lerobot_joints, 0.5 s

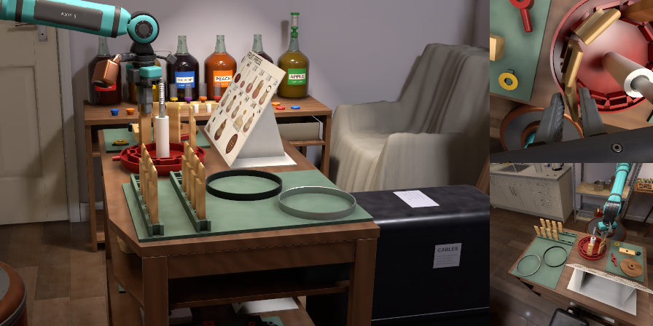R joints 11 1 100 0 79 149, 651 -112 148, -1 0 -100, 35 -94 0, 20. Camera 155 -1996 594, 37 88 -30, 92 -39 1
{"j1.pos": 10.7, "j2.pos": 0.6, "j3.pos": 100.4, "j4.pos": -0.3, "j5.pos": 79.1, "j6.pos": 149.2, "grip.pos": 18}

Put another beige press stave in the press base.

{"j1.pos": 10.7, "j2.pos": 0.3, "j3.pos": 97.4, "j4.pos": -0.3, "j5.pos": 82.4, "j6.pos": 149.1, "grip.pos": 18}
